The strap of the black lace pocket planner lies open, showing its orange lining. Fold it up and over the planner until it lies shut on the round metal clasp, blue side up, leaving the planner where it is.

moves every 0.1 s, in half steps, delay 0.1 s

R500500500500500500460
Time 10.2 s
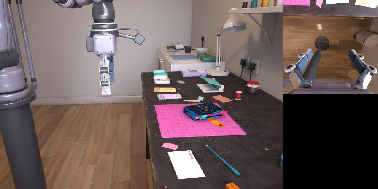C519 R477543395500600500503500400106

R514502508500500498460
R536504518499502496460
R562508530501502492460
R584510540500502488481
R595512547500502486500
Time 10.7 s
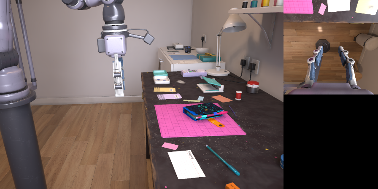C519 R489545401506600500502500400046

R599514548500502486500
R597516548500504486500
R597516548499504484500
R597518548499502484500
R597520548500502486500
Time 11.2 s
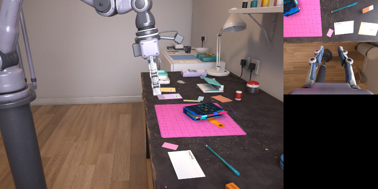C519 R515549414518598499499499400046

R597522548500502486500
R597522546501502484500
R597526546501504484500
R595528547500504486500
R593532547500502486500
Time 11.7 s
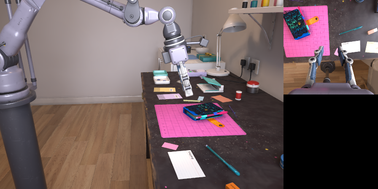C519 R541556428531595499496500400046

R593536545499502484500
R591540543499502484500
R589546544500502486500
R584554540500504486500
R579562537499504484500
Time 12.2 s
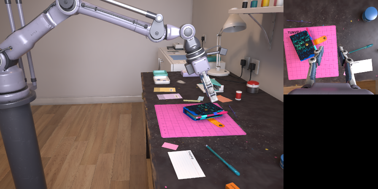C519 R565567440543590497493500400046

R569572533499502484500
R555580525500502486500
R535570516500502490500
R518552509501502492500
R506530501
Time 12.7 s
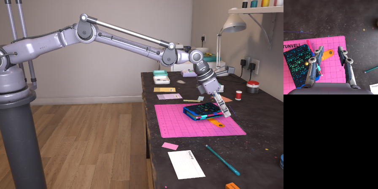C519 R577585446552585496491501400046

R500512500
hold
hold
hold
R499514504
R497528507
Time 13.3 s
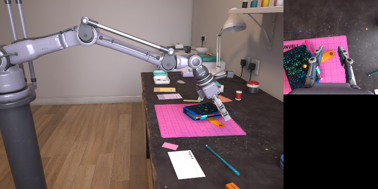C519 R577587446553585496491501400046

R497532509
R499530504
R498524502
R500516500
R500512500
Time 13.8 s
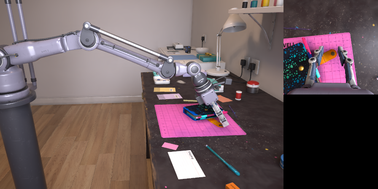C519 R577595447553585496491501400046

R500508500
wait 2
R498502502
hold
R497500507
R497500509
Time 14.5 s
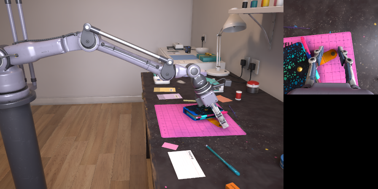C519 R577595448553585496491501400046

hold
hold
R499500504
hold
R499496504
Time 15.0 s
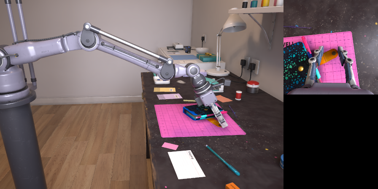C519 R576595449553585496491501400046

R498492502
R499486504
R499482504
R499478506
R497478509
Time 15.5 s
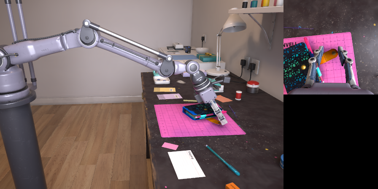C519 R576592450553585496491501400046

R496476511
R496472513
R495470517
R494470523
R491470530
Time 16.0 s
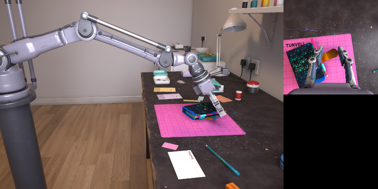C519 R575584454553585496491501400046

R490472534
R488478539
R487484541
R485490545
R485498545
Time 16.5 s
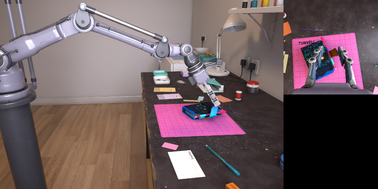C519 R571578464553585496491501400046

R487506545
R489512540
R490516536
R491518530
R492524524
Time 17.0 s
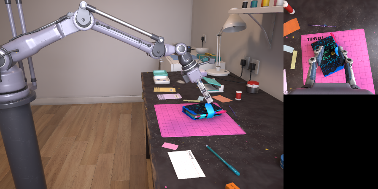C519 R568581474553585496491501400046

R493530519
R496530513
R497526509
R499516504
hold
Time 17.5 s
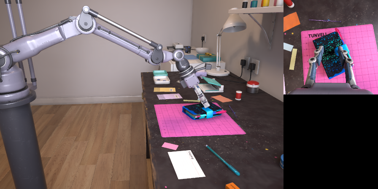C519 R567587478553585496491501400046

hold
R498484500
R496462499
R489438498
R479424495
R469422495
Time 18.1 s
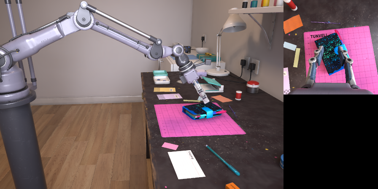C519 R565578477553585496491501400046

R464430494
R466450494
R475470494
R487486498
hold
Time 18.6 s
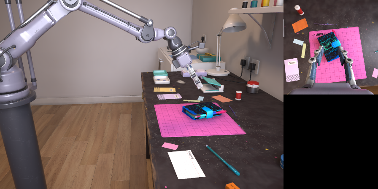C519 R557564476553585496491501400046

R500500500
hold
hold
hold
hold
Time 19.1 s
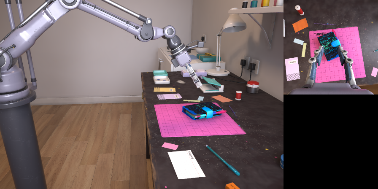C519 R557563476553585496491501400046

hold
hold
hold
hold
hold
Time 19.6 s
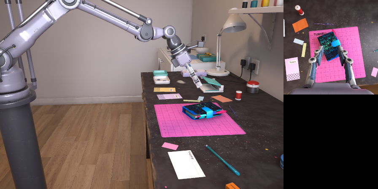C519 R557563476553585496491501400046

done
